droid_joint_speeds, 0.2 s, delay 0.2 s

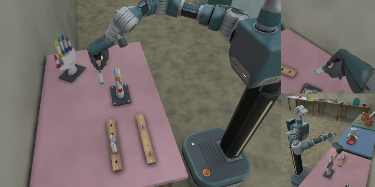R joints 97 41 -82 94 59 -79 59, 660 -133 281, 12 0 -99, 99 -10 12, 0, tips 17 39 124, 16 53 126, 7 45 63, -10 43 56, -22 41 51. Torso joints 676. Base. Camera 638 562 856, -14 -65 -74, -97 24 -4

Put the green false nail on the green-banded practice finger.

[0.02, 0.44, 0.11, 0.51, 0.09, -0.12, 0.01, 1.00, 0.000, 0.000, 0.000, 0.000, 0.000, 0.000, 0.000, 0.000, 0.000, 0.000, 0.000, 0.000, 0.000, 0.000, 0.000, 0.004, 0.000, 0.000, 0.00]
